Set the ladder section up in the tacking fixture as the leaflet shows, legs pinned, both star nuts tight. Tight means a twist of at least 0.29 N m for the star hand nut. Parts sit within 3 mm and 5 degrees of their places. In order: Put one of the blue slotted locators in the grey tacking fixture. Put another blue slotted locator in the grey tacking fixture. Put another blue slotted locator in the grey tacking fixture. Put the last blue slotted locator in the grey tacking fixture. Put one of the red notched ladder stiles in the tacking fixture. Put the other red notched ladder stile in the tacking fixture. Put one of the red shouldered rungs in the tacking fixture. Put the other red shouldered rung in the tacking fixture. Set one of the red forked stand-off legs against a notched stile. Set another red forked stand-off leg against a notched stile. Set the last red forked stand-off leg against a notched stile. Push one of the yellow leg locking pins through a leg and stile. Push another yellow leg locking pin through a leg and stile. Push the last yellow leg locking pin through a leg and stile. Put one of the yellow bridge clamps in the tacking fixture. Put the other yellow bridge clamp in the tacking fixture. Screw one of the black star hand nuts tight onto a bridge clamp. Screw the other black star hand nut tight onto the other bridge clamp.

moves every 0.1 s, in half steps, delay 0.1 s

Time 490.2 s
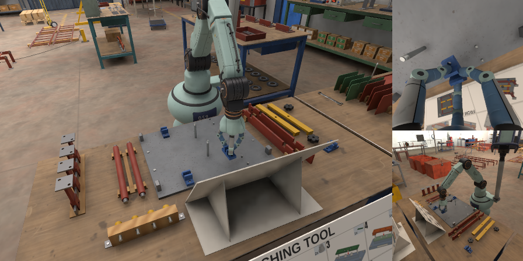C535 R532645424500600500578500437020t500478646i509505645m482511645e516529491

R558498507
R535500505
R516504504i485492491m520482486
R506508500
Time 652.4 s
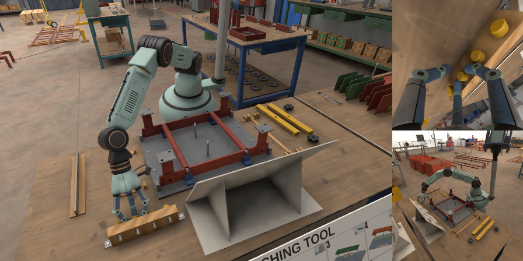C535 R445658361518587455531451419031t500476647i520512646m480512647e463560459

R500500500499500502500
R499498498t500505500i496498500m504498500
R501498498t500505500i496497500m504497500
R501500498t500505500i499500500m500500499
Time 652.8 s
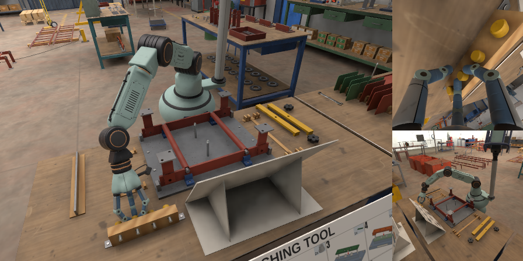C535 R445658361517587454532451419024t500481647i517510647m482510647e463560459

Rt500505500m500501500
R499500498t500505500i500501500
Rt500505500
Rt500505500
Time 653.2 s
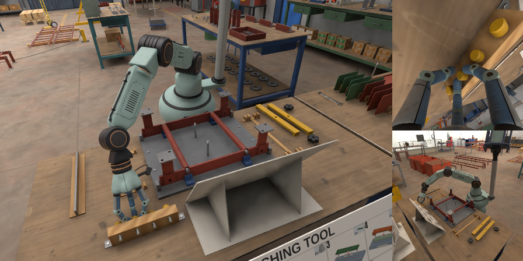C535 R445658360517587454532451419020t500487647i517509647m482510647e463560459

Rt500505500
Rt500506500
Rt500502499i496498499m504498499
Rt500504497i491495496m509495496
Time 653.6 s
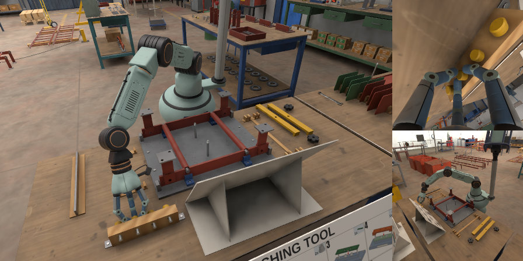C535 R445658360517587454532451419016t500493647i517510647m482510647e463560459

Rt500507494i485492492m514492493
Rt500508495i485492492m515492492
Ri486494493
Rm514494493
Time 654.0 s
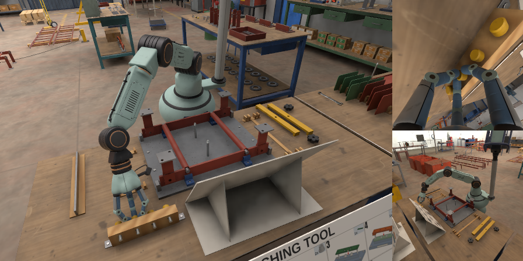C535 R445658360517587454532451419010t500496644i515507646m484508646e463560459

hold
Rt500504498i488496495m511496495
hold
R499500504
R493500520i488496494
